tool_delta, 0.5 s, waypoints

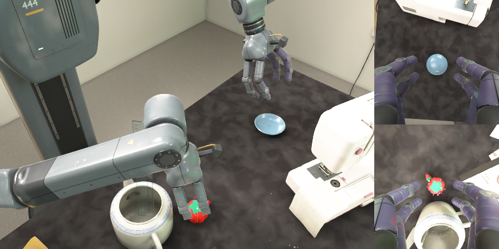R 17 693 451, 23 97 0, 14 -3 -99, 75, tips 22 -47 176, 22 47 176, -22 47 176, -22 -47 176. L 261 621 796, 37 89 -26, -70 9 -71, 90, tips 22 55 176, 22 -54 176, -22 -54 176, -22 54 176. Camera 802, 0 71 71, 100 0 0

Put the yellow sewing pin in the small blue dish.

R524502460500500500501t500500500i500500500m500500500r500500500 L500500500500500500501t500500500i500500500m500499500r500500500
